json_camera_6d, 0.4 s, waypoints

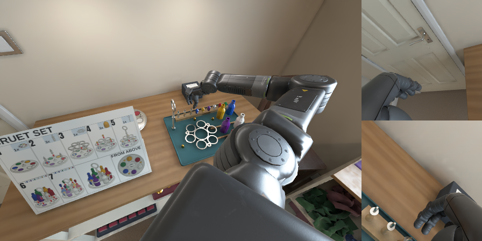R 64 -90 770, -2 68 73, -48 -65 59, 26, tips 15 26 124, 24 68 125, 6 67 125, -10 40 66, -22 39 59. L -582 34 152, -2 68 73, 81 44 -39, 96, tips 15 12 123, 21 -106 124, 4 -106 125, -13 -107 122, -28 -104 102. Base. Head -54 46. Camera 604, 2 -68 -73
{"right": {"position": [0.064, -0.090, 0.770], "rotation": [-0.879, 0.338, -0.336, -0.476, -0.648, 0.595], "gripper": 0.026, "thumb": [0.015, 0.026, 0.124], "index": [0.024, 0.068, 0.125], "middle": [0.006, 0.067, 0.125], "ring": [-0.010, 0.040, 0.066], "little": [-0.022, 0.039, 0.059]}, "left": {"position": [-0.582, 0.034, 0.152], "rotation": [0.587, -0.585, 0.559, 0.809, 0.440, -0.390], "gripper": 0.096, "thumb": [0.015, 0.012, 0.123], "index": [0.021, -0.106, 0.124], "middle": [0.004, -0.106, 0.125], "ring": [-0.013, -0.107, 0.122], "little": [-0.028, -0.104, 0.102]}, "base": [0.000, 0.000, 0.000], "head": [-0.943, 0.807]}

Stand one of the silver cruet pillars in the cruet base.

{"right": {"position": [0.061, -0.057, 0.809], "rotation": [-0.876, 0.342, -0.341, -0.483, -0.649, 0.589], "gripper": 0.026, "thumb": [0.015, 0.026, 0.124], "index": [0.024, 0.067, 0.125], "middle": [0.006, 0.067, 0.125], "ring": [-0.010, 0.040, 0.065], "little": [-0.021, 0.039, 0.059]}, "left": {"position": [-0.582, 0.033, 0.151], "rotation": [0.587, -0.585, 0.559, 0.809, 0.441, -0.389], "gripper": 0.096, "thumb": [0.015, 0.012, 0.123], "index": [0.021, -0.106, 0.124], "middle": [0.004, -0.106, 0.125], "ring": [-0.013, -0.107, 0.122], "little": [-0.028, -0.104, 0.102]}, "base": [0.000, 0.000, 0.000], "head": [-0.943, 0.807]}
